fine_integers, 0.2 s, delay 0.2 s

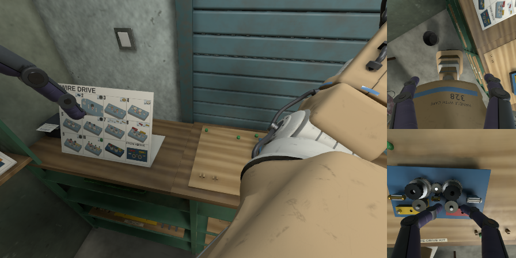R -39 -650 85, 0 0 -100, -94 -33 0, 35, tips 0 -26 146, 0 25 147. L 280 -46 437, 0 0 -100, 0 -100 0, 126, tips 0 75 146, 0 -74 147. Base. Head -54 40. Camera 66 -74 543, 45 -62 -65, -81 -58 0
-3916,-64996,8485,25610,-18164,60,3500,0,-2616,14596,0,2545,14654,27970,-4640,43726,-31391,0,28,12610,0,7457,14601,0,-7403,14656,0,0,0,-9483,7005

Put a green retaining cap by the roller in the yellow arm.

-629,-66065,11677,22793,-21549,47,2240,0,-1852,14495,0,1542,14456,27962,-4554,43733,-31395,0,36,12610,0,7457,14601,0,-7403,14656,10,4,0,-9472,7005
